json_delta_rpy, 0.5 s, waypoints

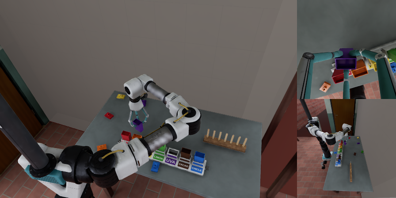R 494 -181 125, 0 0 -100, -87 -49 0, 29, tips 0 -18 198, 14 6 198, -26 14 200. Base. Camera -283 -494 1131, 68 21 -70, 21 -97 -8

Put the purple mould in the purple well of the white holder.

{"arm": {"position": {"x": -56.8, "y": -111.0, "z": 72.5}, "rotation": {"roll": 0.1, "pitch": 0.2, "yaw": 8.4}, "grip": 0.08, "thumb": {"thumb_x": 0.0, "thumb_y": 5.6, "thumb_z": -1.9}, "index": {"index_x": -11.5, "index_y": 0.1, "index_z": -3.0}, "middle": {"middle_x": 16.6, "middle_y": -9.1, "middle_z": -4.6}}, "base": {"forward": 0.0, "left": 0.1, "turn_left": 0.0}}
